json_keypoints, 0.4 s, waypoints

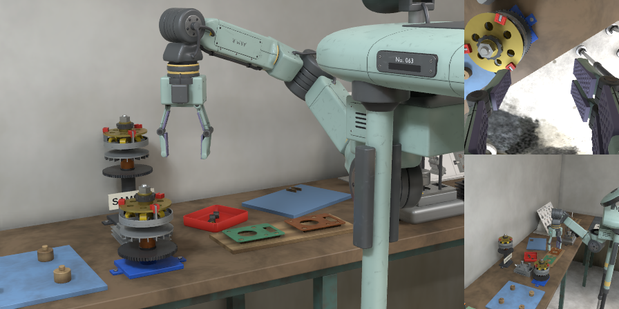R 514 271 1057, 1 1 -100, -64 -77 -2, 69. Base. Camera -822 1003 1377, 83 -52 -21, -54 -84 -3
{"arm": {"points": [513.3, 269.3, 1176.7, 542.6, 305.4, 1057.4, 485.7, 236.5, 1056.1]}, "base": [0.0, 0.0, 0.000]}

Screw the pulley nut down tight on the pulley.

{"arm": {"points": [500.7, 256.9, 1178.5, 523.6, 295.8, 1058.7, 476.8, 219.6, 1058.4]}}
